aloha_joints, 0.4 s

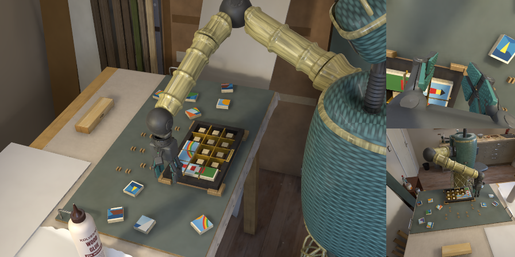R joints 111 23 62 110 -77 -66 -7, 649 26 1002, -1 -1 -100, 100 -6 -1, 60. Torso joints 716. Base. Camera 85 961 2073, 34 -70 -63, -92 -38 -8
[1.938, 0.409, 1.079, 1.925, -1.345, -1.156, -0.130, 0.53, 0.716, 0.000, 0.000, 0.000]

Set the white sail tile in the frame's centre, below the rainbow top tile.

[1.903, 0.193, 1.133, 1.770, -1.299, -1.155, -0.017, 0.53, 0.715, 0.000, 0.000, 0.001]
